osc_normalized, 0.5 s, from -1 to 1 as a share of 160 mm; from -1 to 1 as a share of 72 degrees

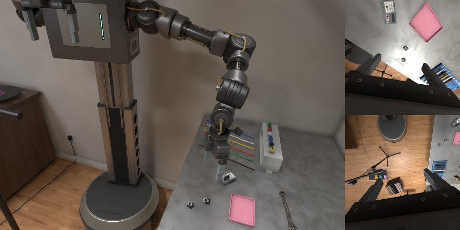R 448 88 595, 0 0 -100, 0 100 0, 110. L 396 569 162, 9 -3 -100, 94 34 7, 110. Camera 1018 501 727, -85 -12 -51, -16 99 3

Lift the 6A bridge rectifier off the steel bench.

[0.000, 0.000, 0.000, 0.000, 0.000, 0.000, -1.00, 0.118, -0.088, -0.310, 0.111, 0.056, -0.326, -1.00]
